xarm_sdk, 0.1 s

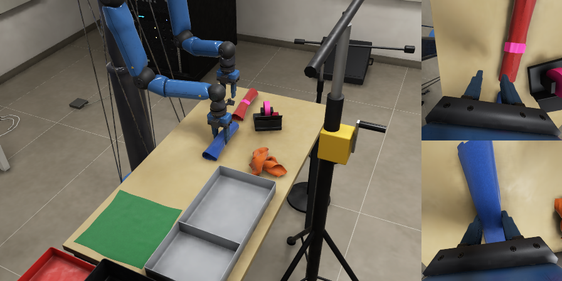R 476 -144 33, 5 0 -100, 100 0 5, 43. L 400 89 106, -1 0 -100, 100 0 -1, 40. Base. Camera 1190 -1476 1165, -40 69 -60, 89 46 -6
right.set_servo_cartesian([475.5, -143.9, 33.4, 177.1, -0.1, 89.9])
right.set_gripper_position(390)
left.set_servo_cartesian([400.0, 89.4, 106.4, -179.7, 0.1, 90.2])
left.set_gripper_position(362)
base.move(0.0, 0.0, 0.0)

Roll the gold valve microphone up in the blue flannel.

right.set_servo_cartesian([476.6, -144.1, 35.0, 186.1, -0.2, 89.8])
right.set_gripper_position(337)
left.set_servo_cartesian([399.8, 89.5, 106.3, -179.7, 0.1, 90.2])
